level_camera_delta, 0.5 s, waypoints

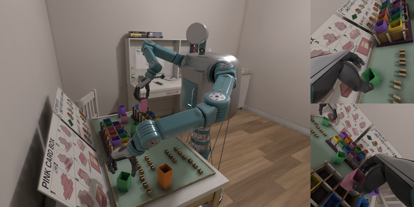R -77 362 1010, 0 100 -1, -85 -1 -53, 40, tips 15 18 125, 23 72 125, 6 72 125. L -113 476 494, 0 100 0, 96 0 -27, 63, tips 16 -8 125, 24 -85 125, 6 -86 125. Base. Camera 564, 1 37 93, 100 -2 0

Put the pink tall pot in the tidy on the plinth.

R509514513501511499486t501509499i499495499m500496499 L500500500500500500501t500500500i500501500m500500500 B500500500
